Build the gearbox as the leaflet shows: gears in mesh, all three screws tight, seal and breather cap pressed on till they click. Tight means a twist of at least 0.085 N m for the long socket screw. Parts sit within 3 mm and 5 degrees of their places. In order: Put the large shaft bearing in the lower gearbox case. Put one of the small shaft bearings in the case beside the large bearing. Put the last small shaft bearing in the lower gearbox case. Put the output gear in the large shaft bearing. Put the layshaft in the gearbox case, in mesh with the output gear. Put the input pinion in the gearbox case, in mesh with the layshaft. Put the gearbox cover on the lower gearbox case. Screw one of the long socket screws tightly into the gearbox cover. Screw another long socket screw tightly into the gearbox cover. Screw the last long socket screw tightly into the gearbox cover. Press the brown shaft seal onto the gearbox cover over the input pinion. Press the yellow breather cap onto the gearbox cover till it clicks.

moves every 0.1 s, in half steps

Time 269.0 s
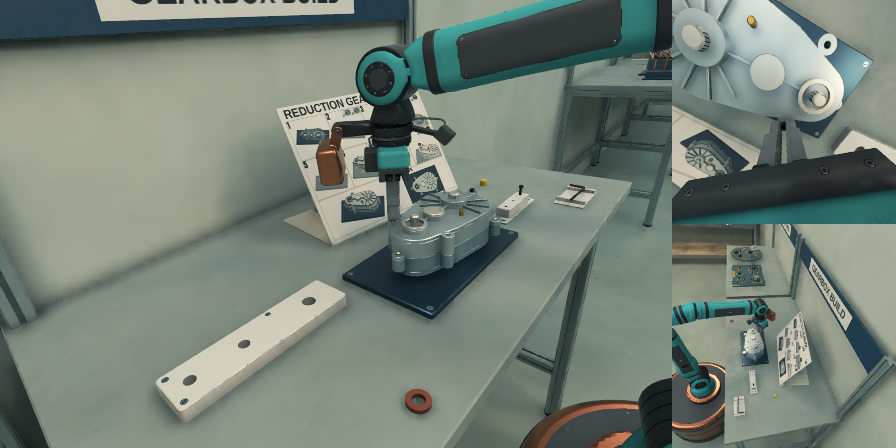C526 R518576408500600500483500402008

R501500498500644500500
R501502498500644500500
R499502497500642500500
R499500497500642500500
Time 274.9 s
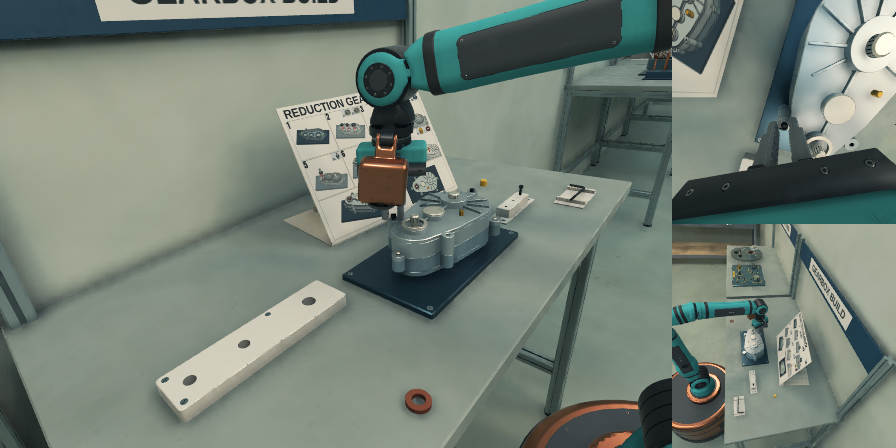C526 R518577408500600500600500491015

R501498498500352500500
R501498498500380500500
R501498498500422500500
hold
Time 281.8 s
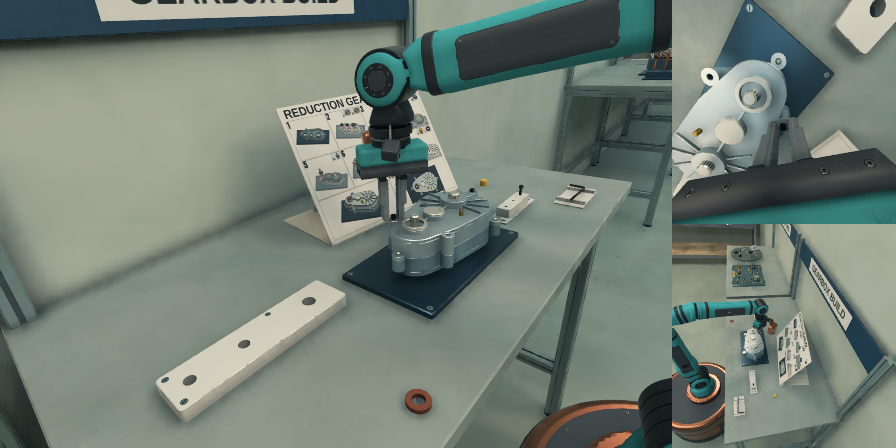C526 R518577408501600500401501489016

R501498498502352501500
R501498498502352501500
R501498498500350500500
R503498499500350500500
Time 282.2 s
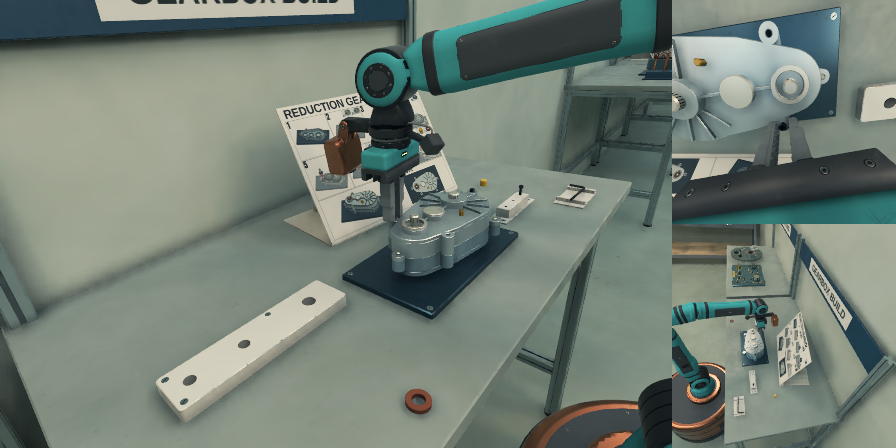C526 R518577408500600501447501415016

R503498499500350500500
R503498499500350500500
R503496499500350500500
R503496499498352499500
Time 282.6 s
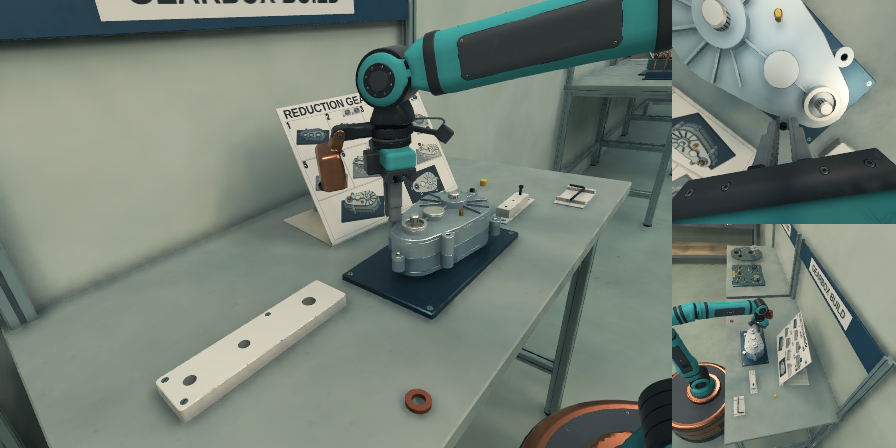C526 R518577408500600501525501403016

R502498501498352499500
R502498501498352499500
R500498500500350500500
R501498498500350500500
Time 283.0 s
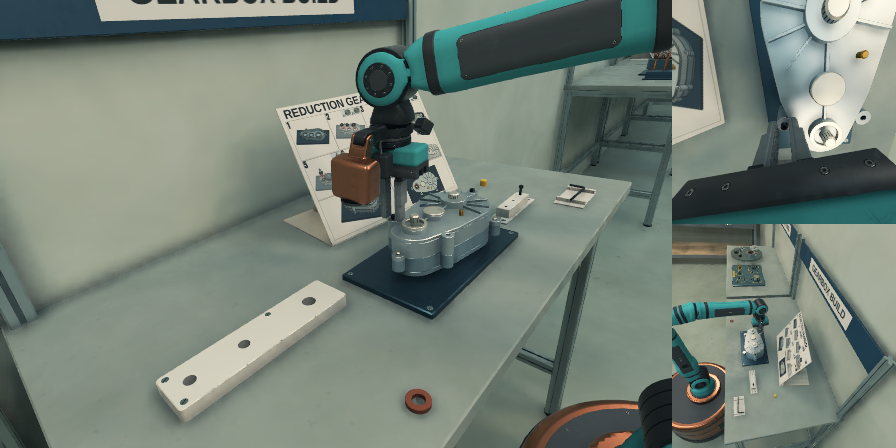C526 R518577408500600500587500450016

R501498498500350500500
R501498498498350499500
R503498499498358499500
R503496499500396500500
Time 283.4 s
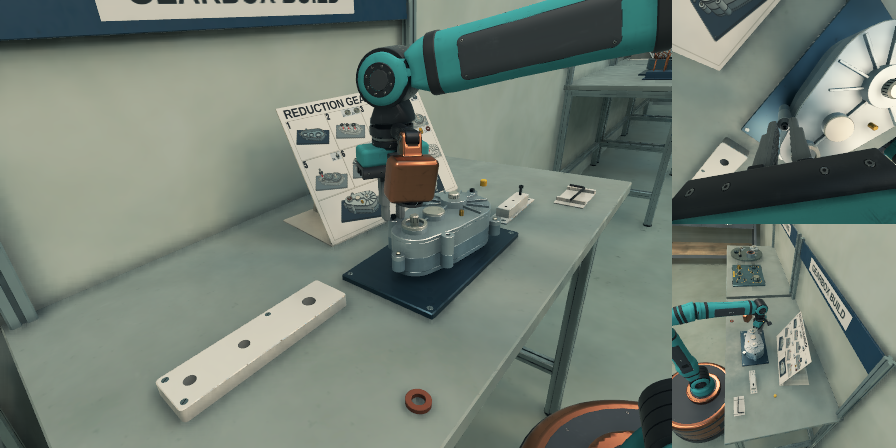C526 R518577408500600500596500528016

R503498499500440500500
hold
R501498498
hold
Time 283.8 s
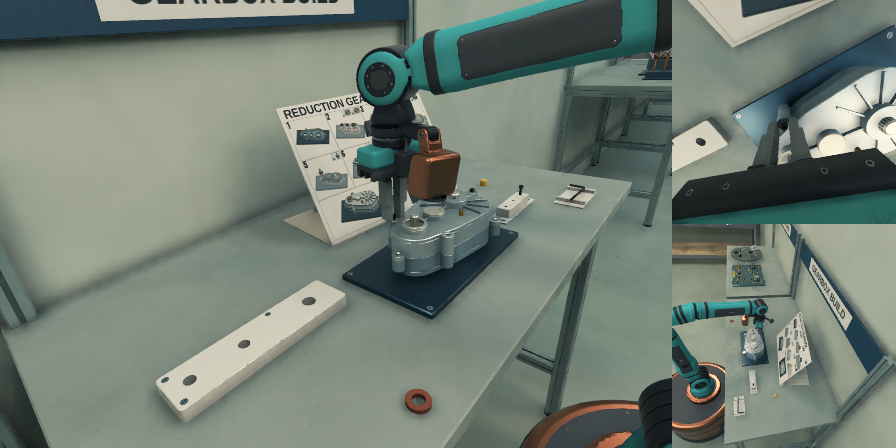C526 R518577408500600500585500552016

hold
R501498498500500500485
hold
hold
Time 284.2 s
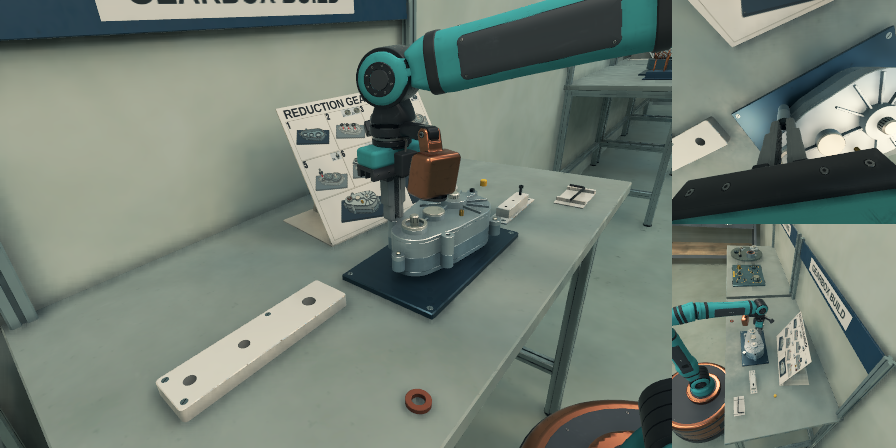C526 R518576408500600500585500552008

hold
R500498500500508500500
R500498500500544500500
R500498500500588500500
R501498498502624501500
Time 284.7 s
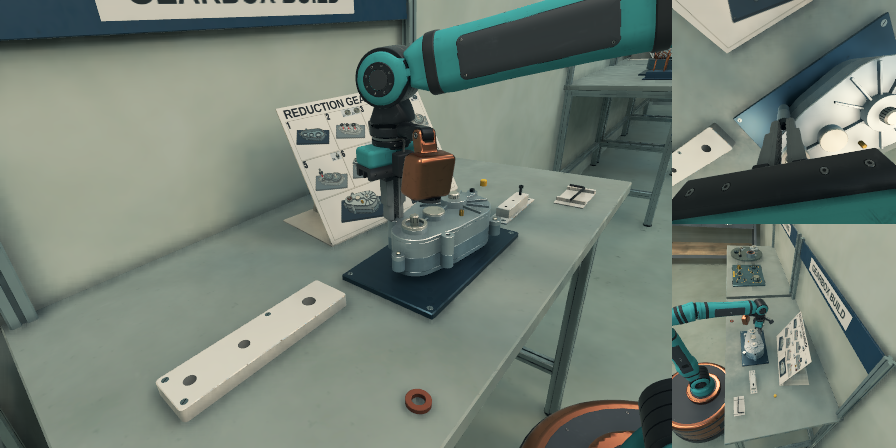C526 R518576408501600500593500537008

R501498498502642501500
R501498498502648501500
R501498498501650503500
R501498498501650503500
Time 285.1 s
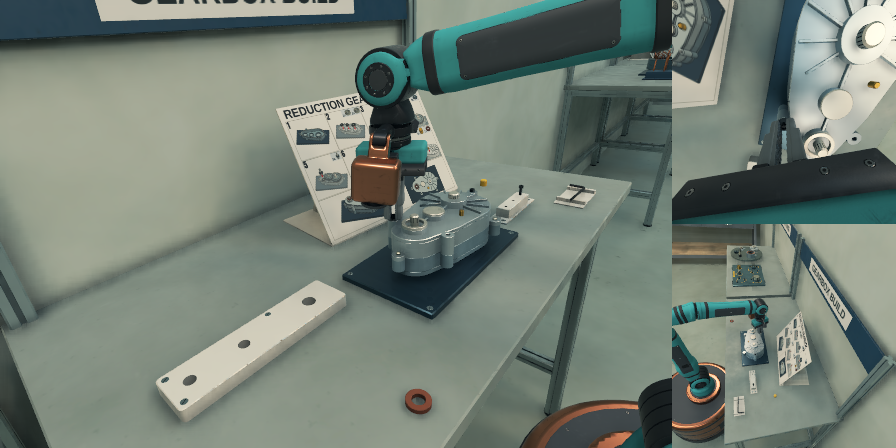C526 R518577408501600500592499461008

R501498498501650503500
R501498498502650501500
R501498498502648501500
R501498498502648501500
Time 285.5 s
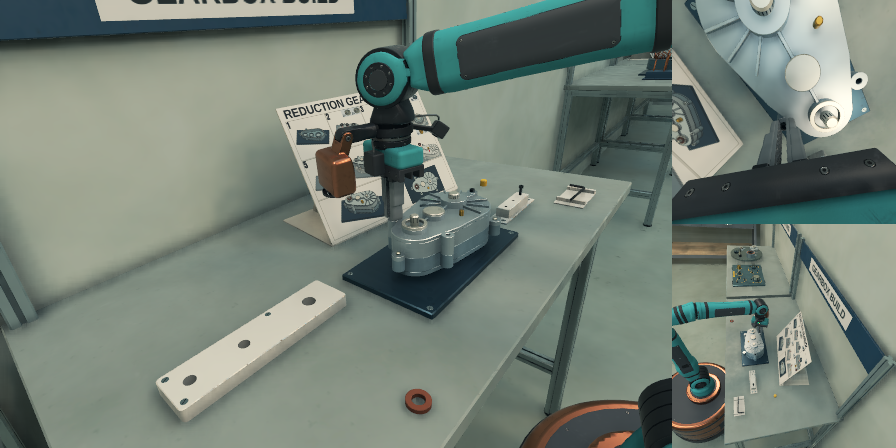C526 R518577408501600500536500407008

R501498498501648503500
R501498498501650503500
R501498498502650501500
R501498498500650500500
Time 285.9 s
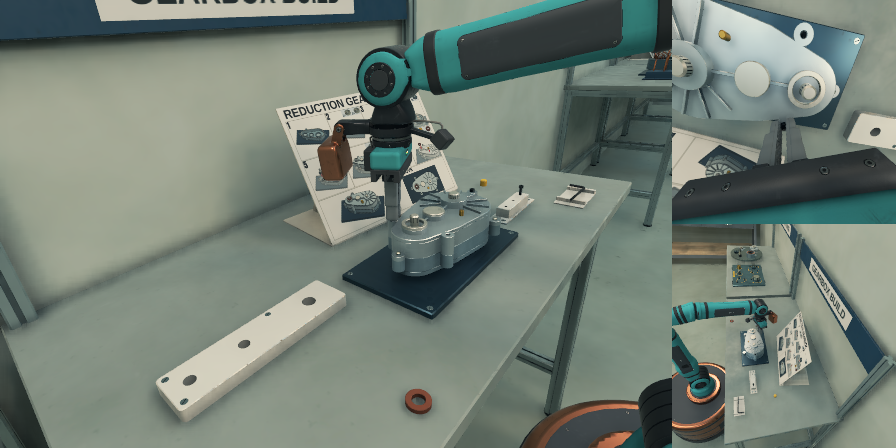C526 R518577408500600500457500409008

R501498498500650500500
R501498498500648500500
R501498498500648500500
R501498498500648500500
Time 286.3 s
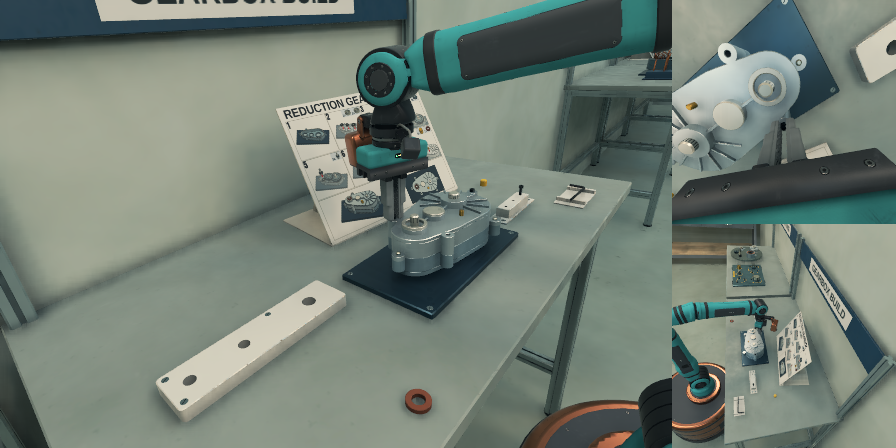C526 R518577408500600500405500468008

R501498498500650500500
R499498497500650500500
R499498497500650500500
R499498497500650500500
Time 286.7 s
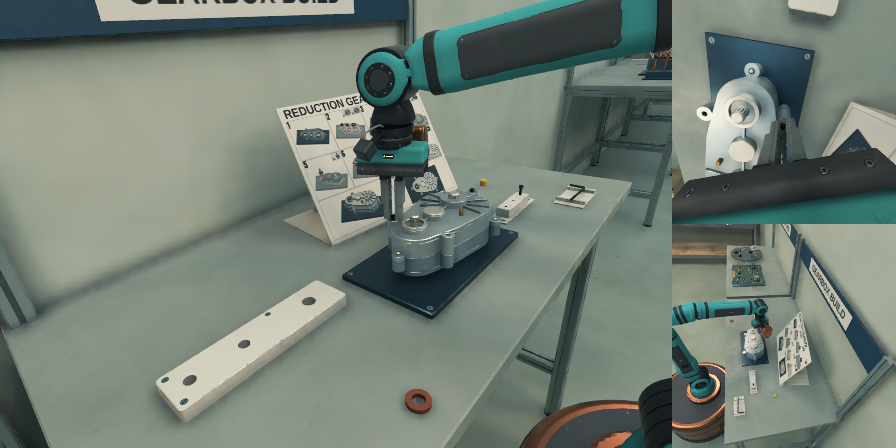C526 R518577408500600500407500537008

R499498497500650500500
R501498498500648500500
R501498498500642500500
R501498498499604502500
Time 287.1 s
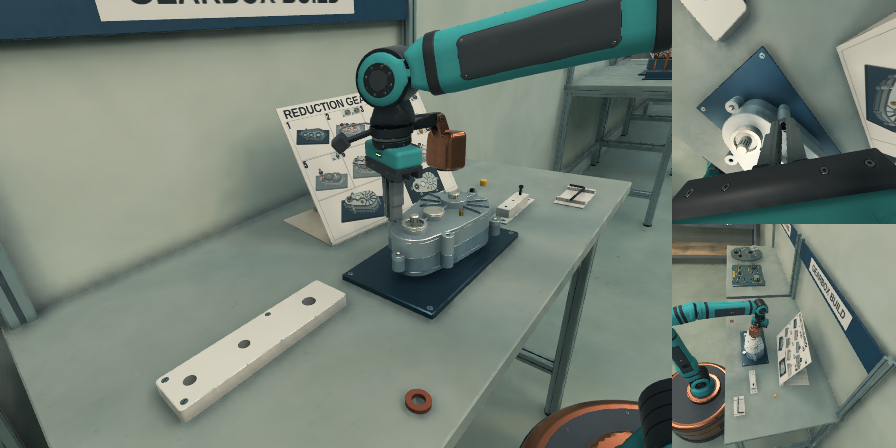C526 R518577408500600500471500596008

hold
R499498497499524502500
R499498497500508500500
hold
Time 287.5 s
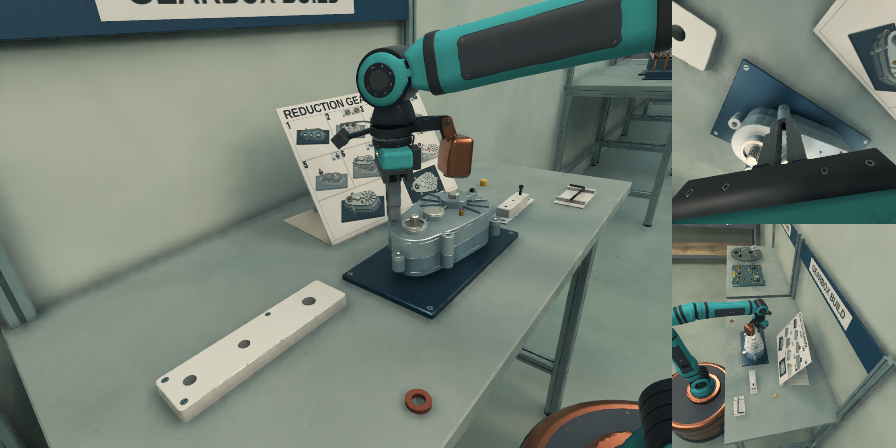C526 R518577408500600500497500600008

hold
hold
R501498498500500500500
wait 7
R501498498500500500514
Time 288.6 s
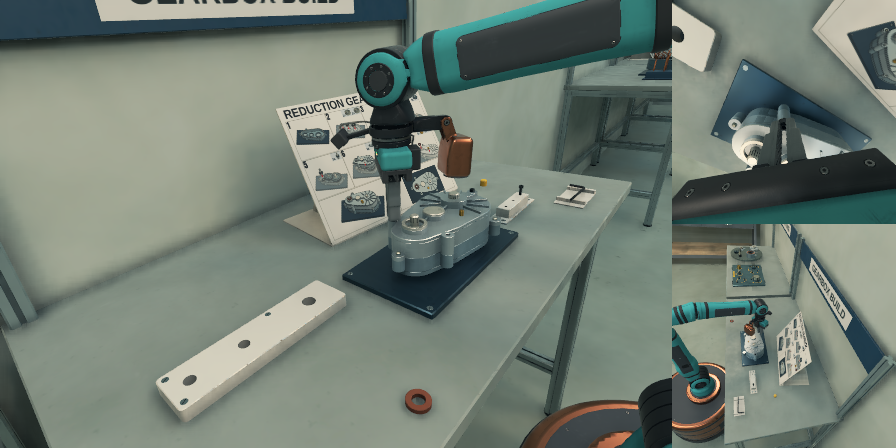C526 R518577408501600500498500600008

R501498498500500500507
hold
hold
hold
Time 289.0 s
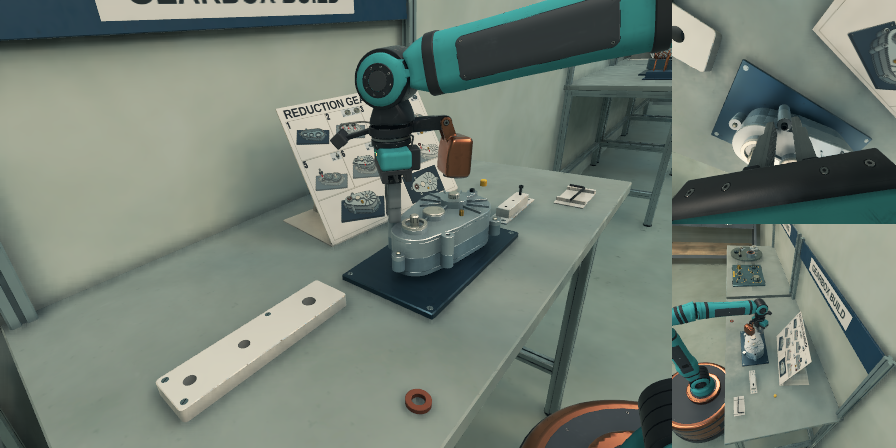C526 R518577408501600500498500600021

hold
hold
R501498498499474502500
R501498498499434502500
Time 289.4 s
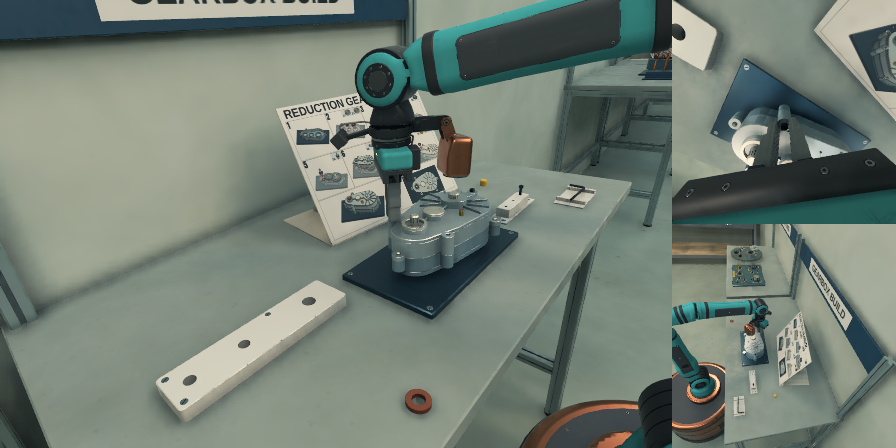C526 R518577408501600500493500600015

R501496498499394502500
R500496500500370500500
R500496500502358501500
R501498498502352501500
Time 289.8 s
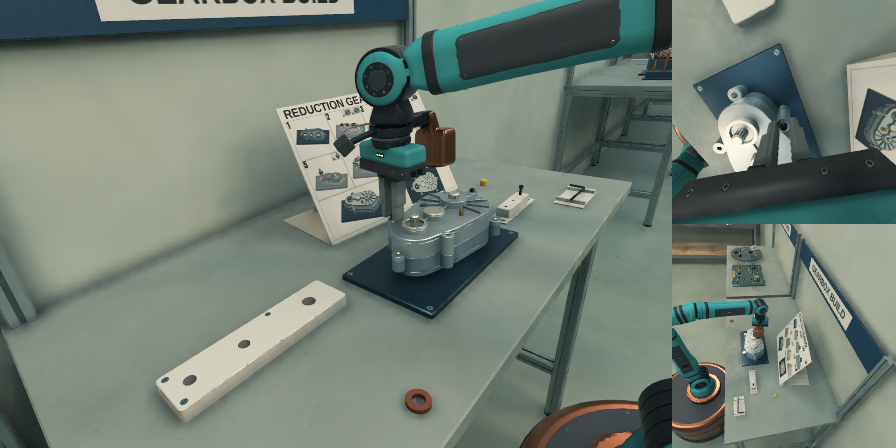C526 R518577408500600500432500573015

R503498499500350500500
R503498499500350500500
R503498499500352500500
R501498498500352500500
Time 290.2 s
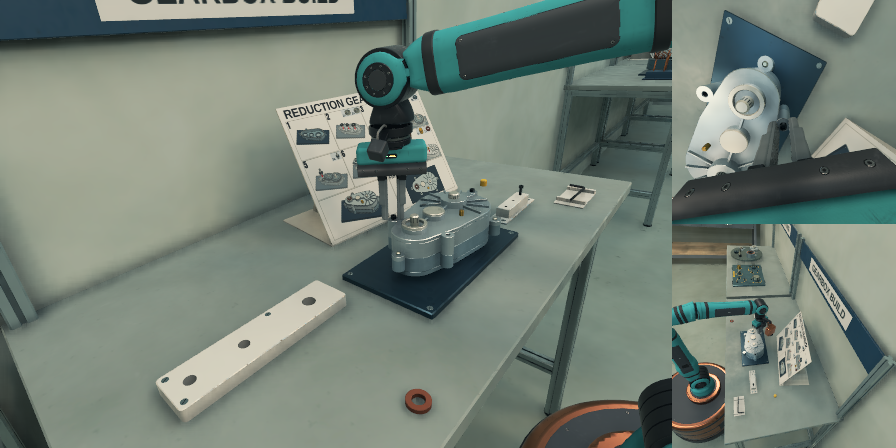C526 R518577408500600500400500502015

R501498498500350500500
R501498498500350500500
R503498499499350502500
R503498499499352502500
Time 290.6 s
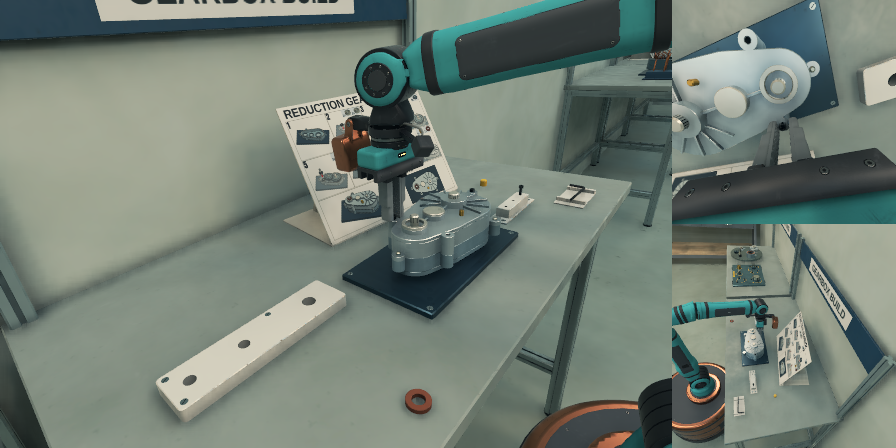C526 R518577408501600500430500429015

R503498499499352502500
R503498499500350500500
R503498499500350500500
R503496499500350500500
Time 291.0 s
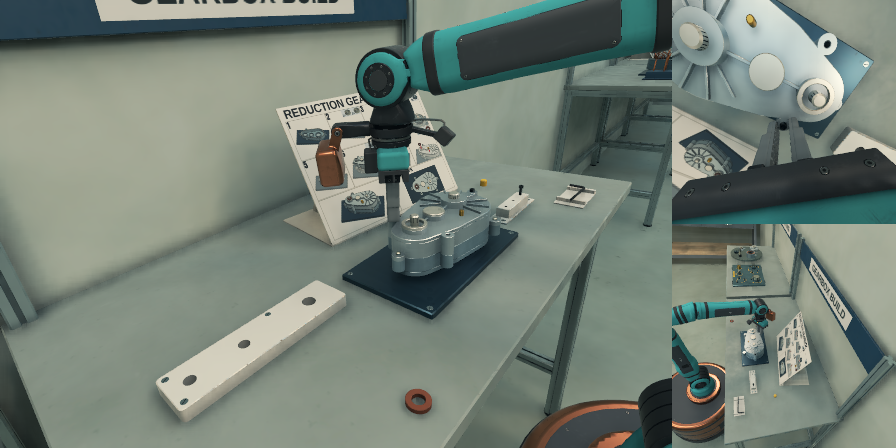C526 R518577408500600500503500400015

R500496500500352500500
R500496500500352500500
R500498500500350500500
R503498499498350499500
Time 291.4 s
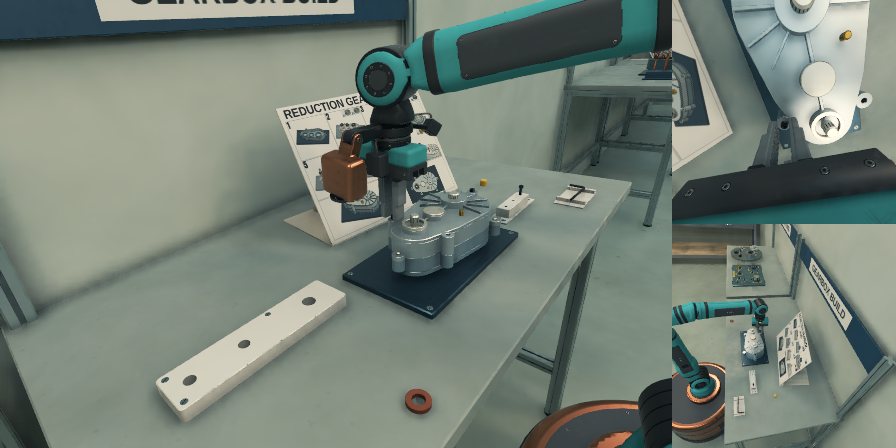C526 R518576408500600501574501433015

R503498499498350499500
R503498499498352499500
R501498498500352500500
R501498498500350500500
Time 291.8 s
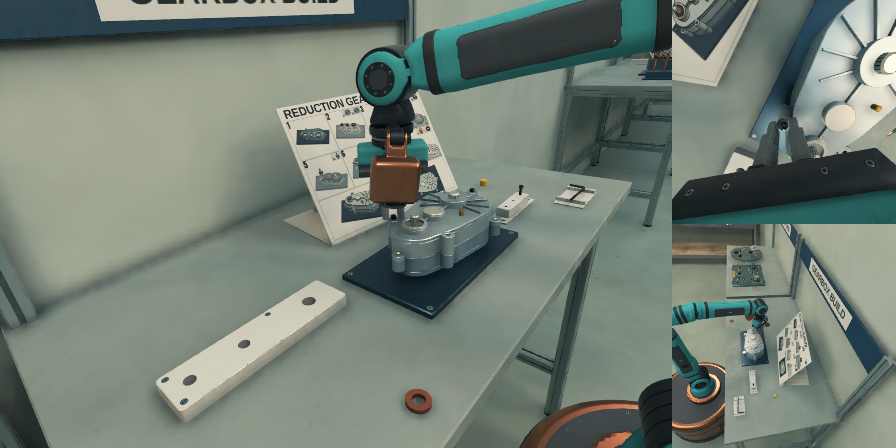C526 R518576408500600500600500506015

R501498498500370500500
R503498499500412500500
hold
hold
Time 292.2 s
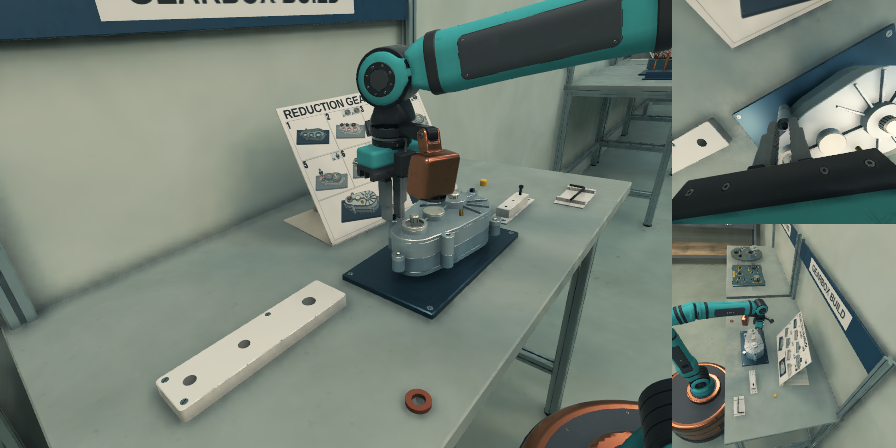C526 R518576408500600500586500552015

hold
hold
hold
R501498498500500500485
hold
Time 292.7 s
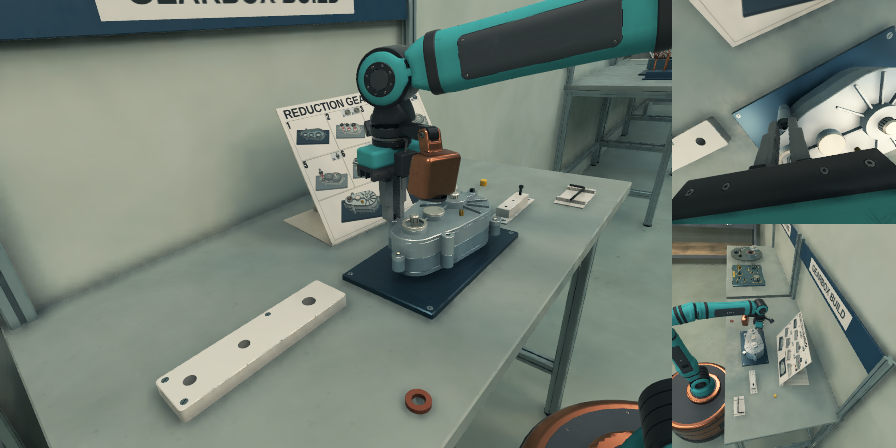C526 R518576408500600500585500552009

hold
hold
R500498500500520500500
R500498500500562500500
R500498500500606500500
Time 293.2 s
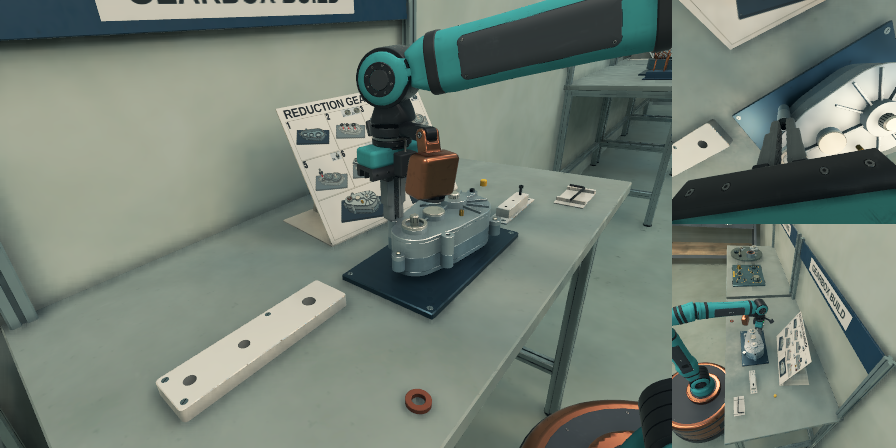C526 R518576408500600500590500544008

R501498498500634500500
R501498498502646501500
R501498498502648501500
R501498498502648501500
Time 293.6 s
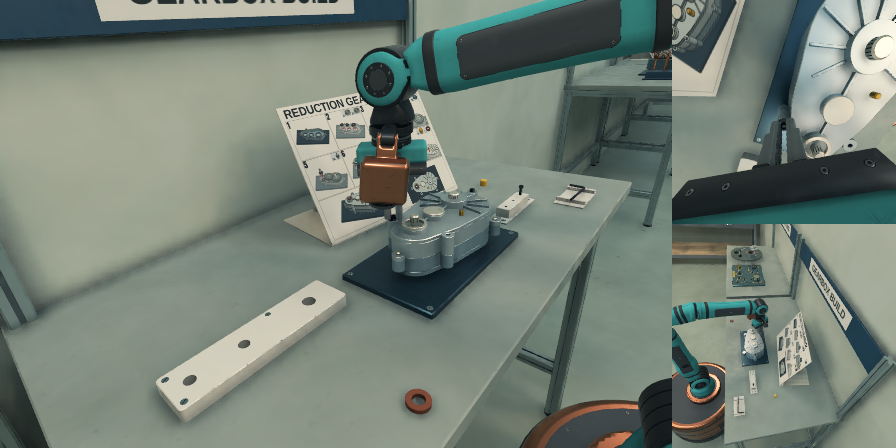C526 R518577408501600500596499472008

R501498498501648503500
R501498498501650503500
R501498498501650503500
R501498498501650503500
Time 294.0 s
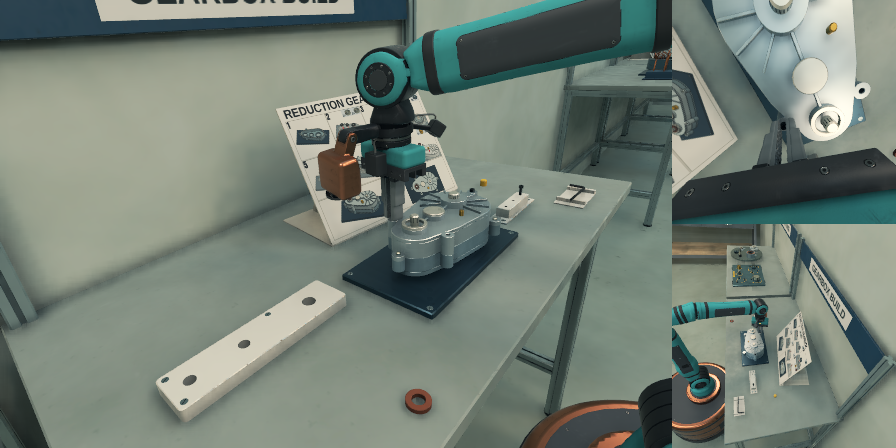C526 R518577408500600500547500412008

R501498498502650501500
R501498498500650500500
R501498498500648500500
R501498498500648500500
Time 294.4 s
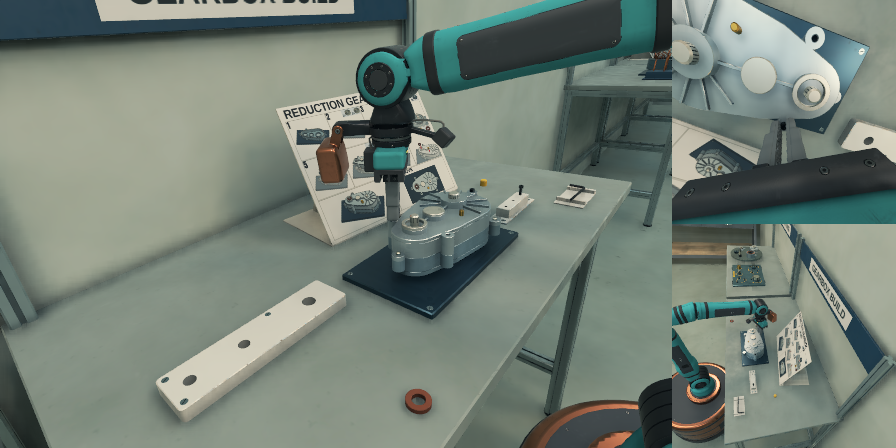C526 R518577408500600500469500405008

R501498498502648501500
R501498498500650500500
R501496498500650500500
R501496498500650500500
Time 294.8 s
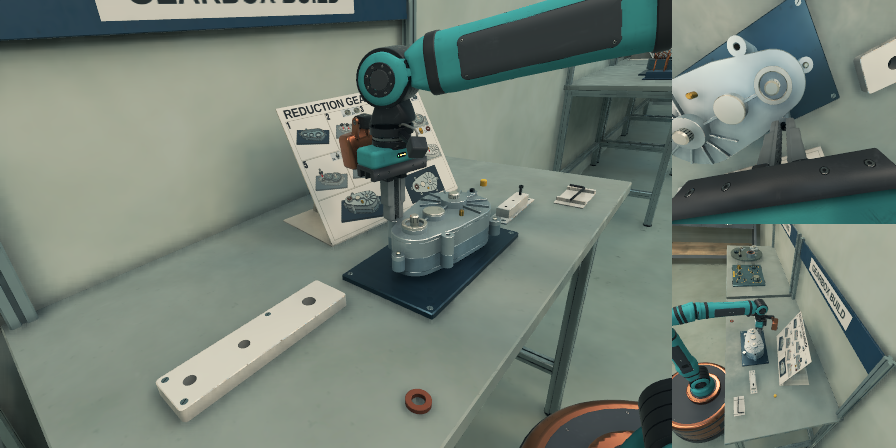C526 R518577408500600500410500457008

R501496498500650500500
R501496498500650500500
R499496497500648500500
R499496497500648500500
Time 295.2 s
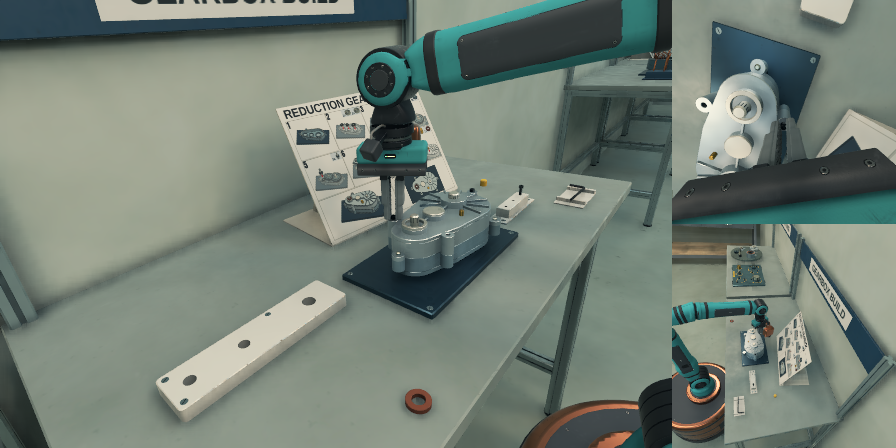C526 R518577408500600500406500535008

R499496497500648500500
R499496497500650500500
R499496497500650500500
R499496497500630500500
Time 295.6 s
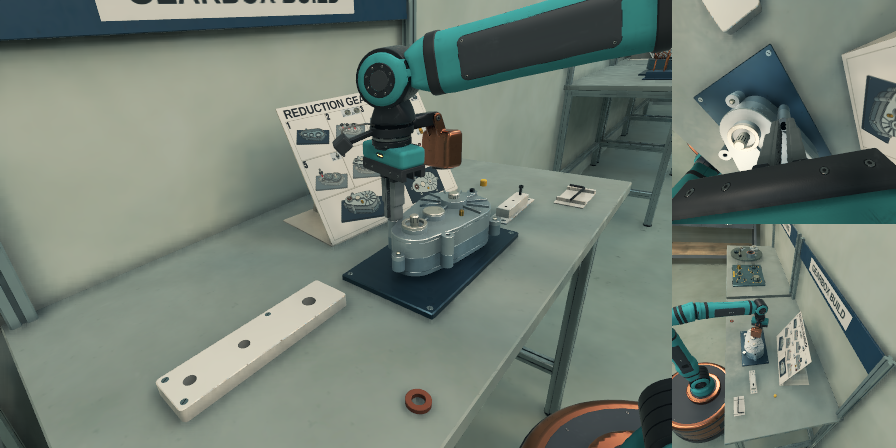C526 R518577408500600501460500592008

R499496497499586502500
R499496497499544502500
hold
hold
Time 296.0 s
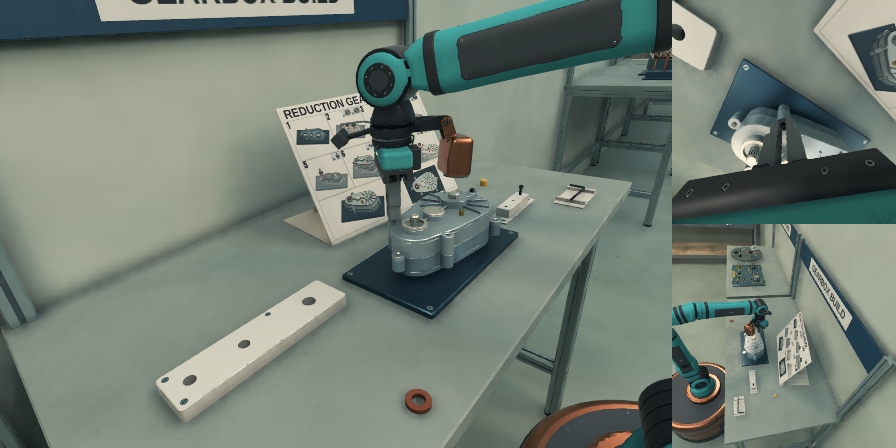C526 R518577408500600500497500600008

hold
hold
R501498498500500500500
hold
hold
hold
R501498498500500500500
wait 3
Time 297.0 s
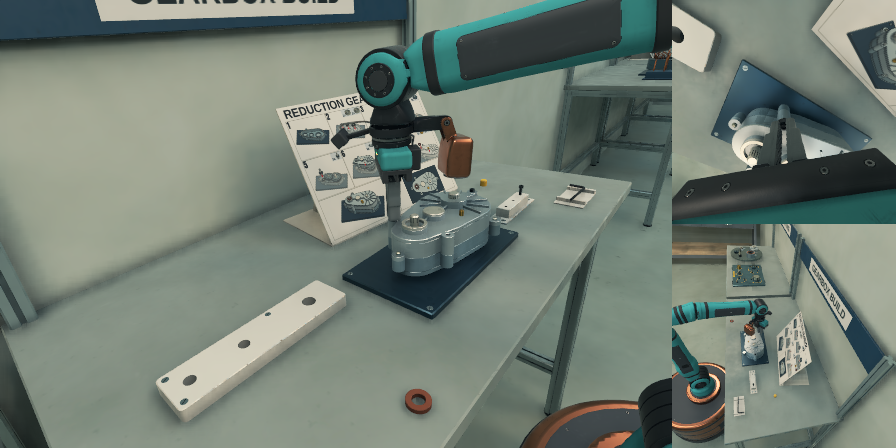C526 R518577408501600500499500600008

R501498498500498500514
R501498498500500500507
hold
hold
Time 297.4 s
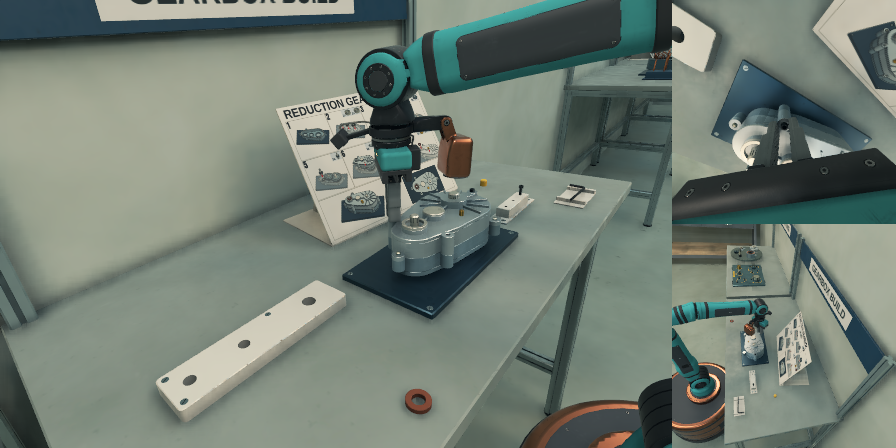C526 R518577408501600500499500600015

R503498499500492500500
R501498498499458502500
R500496500499418502500
R500496500499382502500
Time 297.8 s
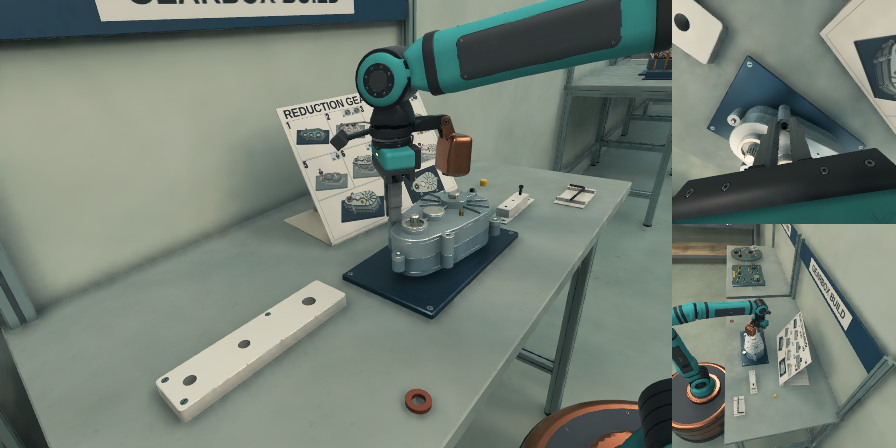C526 R518577408500600500482500598015

R500496500500364500500
R501498498500354500500
R501498498500352500500
R501498498500350500500
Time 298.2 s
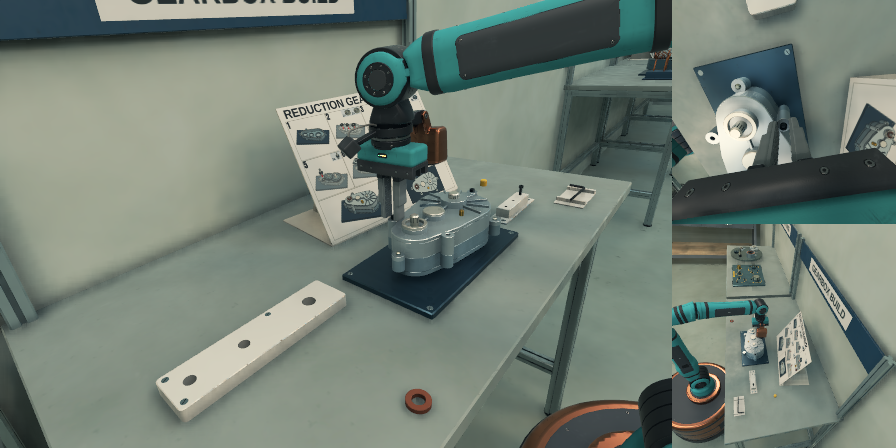C526 R518577408500600500426500567015

R503498499502350501500
R503498499502350501500
R503498499500352500500
R503498499500352500500
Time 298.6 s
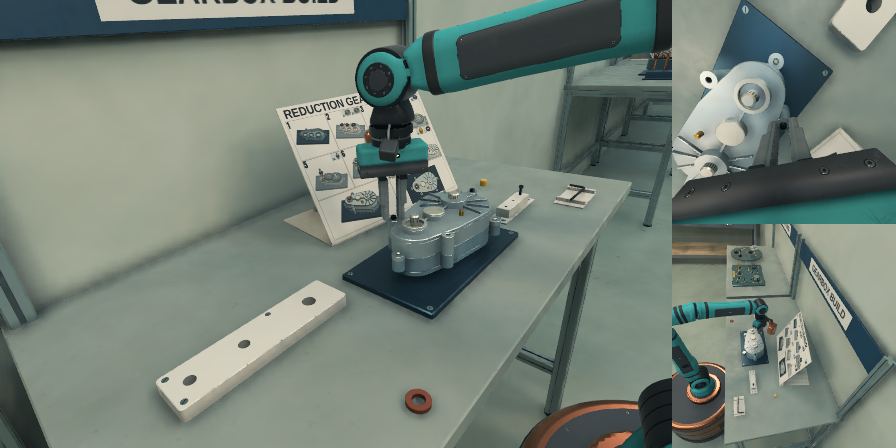C526 R518577408500600500400500493015

R501498498500352500500
R501498498499350502500
R503496499499350502500
R503496499500350500500
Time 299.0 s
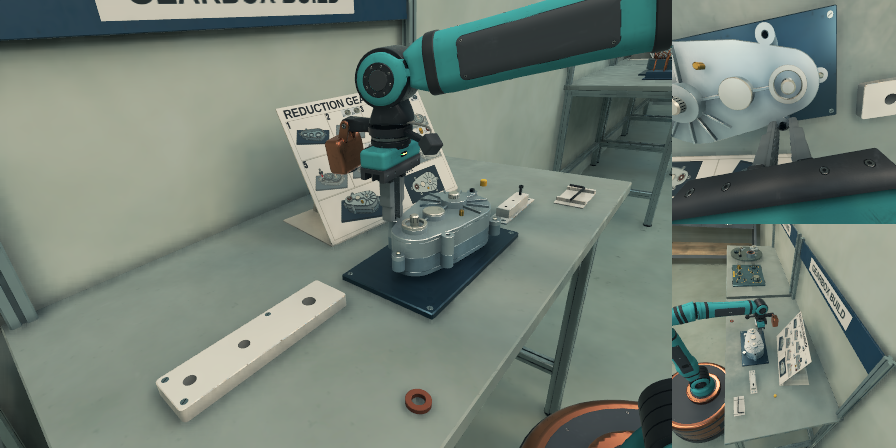C526 R518577408500600500444500417015

R503496499500350500500
R501498498500350500500
R501498498500352500500
R503498499500352500500
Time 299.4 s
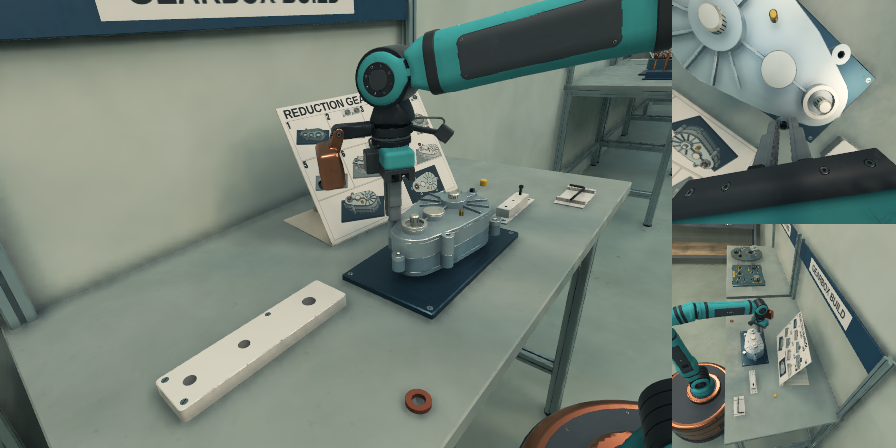C526 R518576408500600501521501402015

R503498499500352500500
R503498499498350499500
R502498501498350499500
R500498500498350499500
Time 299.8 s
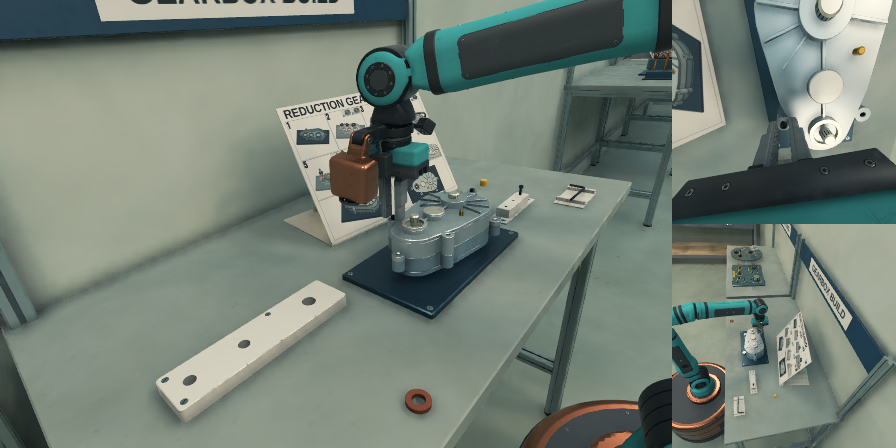C526 R518576408500600500585500447015

R500498500500350500500
R501498498500350500500
R501498498500354500500
R503498499500388500500
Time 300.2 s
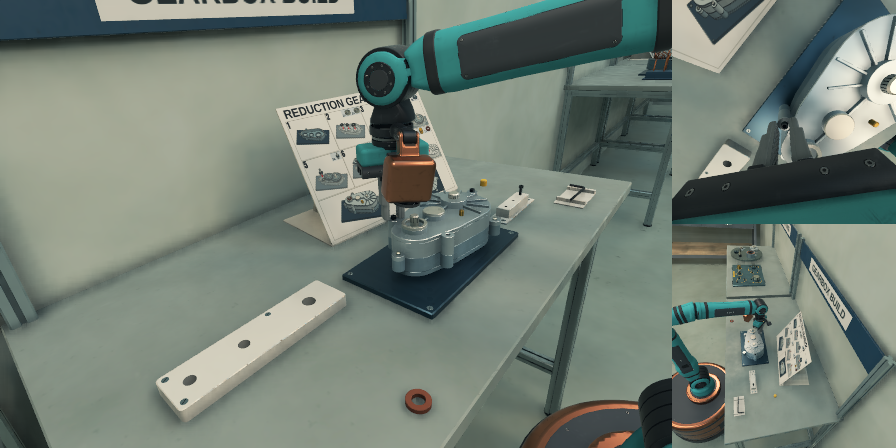C526 R518576408500600500597500525015

R503498499500432500500
hold
hold
hold
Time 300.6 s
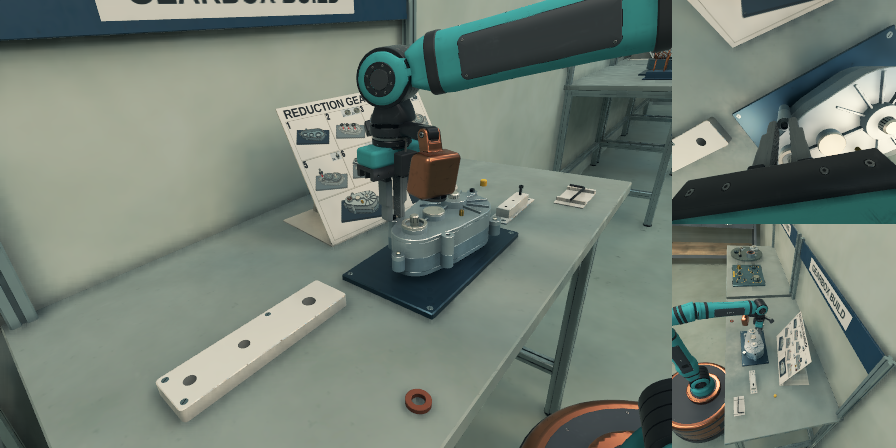C526 R518576408500600500585500552015

hold
R501496498500500500485
hold
hold
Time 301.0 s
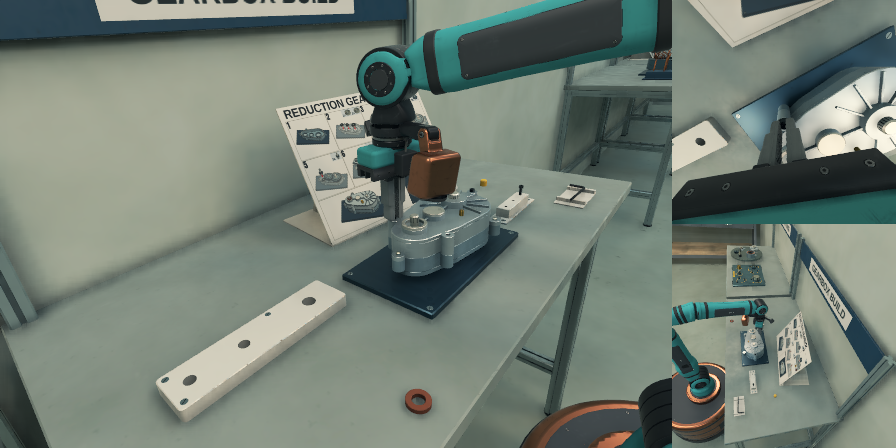C526 R518576408500600500585500552008

hold
R501498498500502500500
R501498498500536500500
R501498498500580500500
R501498498500620500500
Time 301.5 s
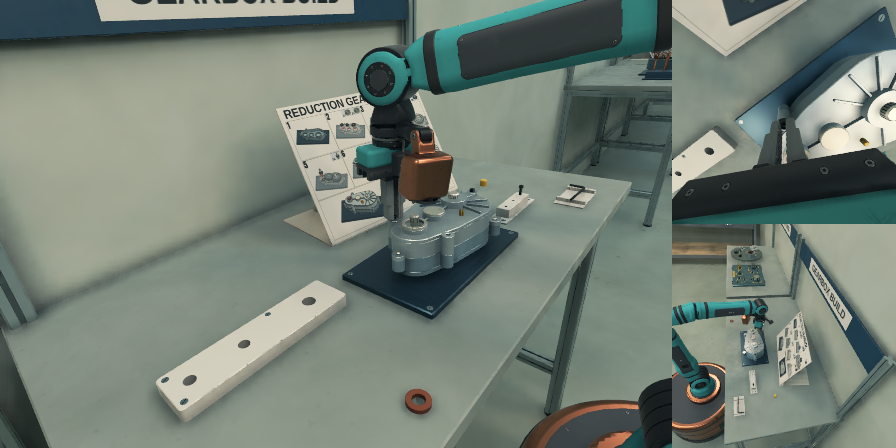C526 R518576408500600500595500532008

R501498498500640500500
R501498498500646500500
R501498498500648500500
R501498498502648501500
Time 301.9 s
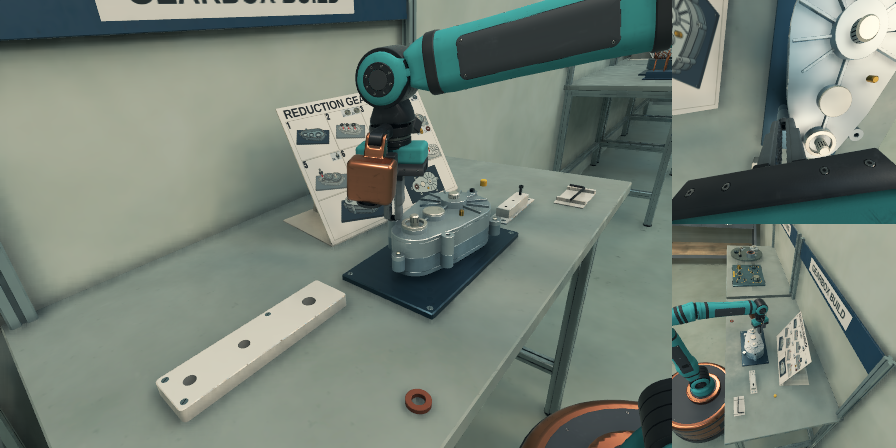C526 R518576408501600500590499456008

R501498498502648501500
R501498498502650501500
R501498498501650503500
R501498498501650503500
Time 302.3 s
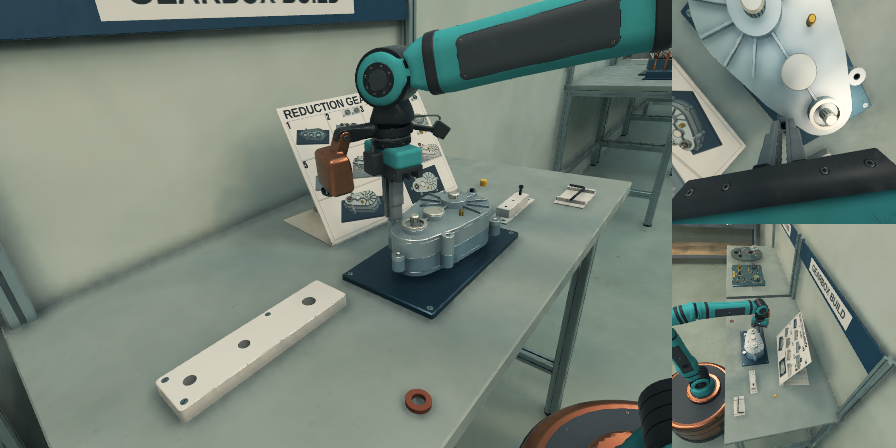C526 R518577408501600500530500405008

R501498498501648503500
R501498498500648500500
R501498498500648500500
R501498498500650500500
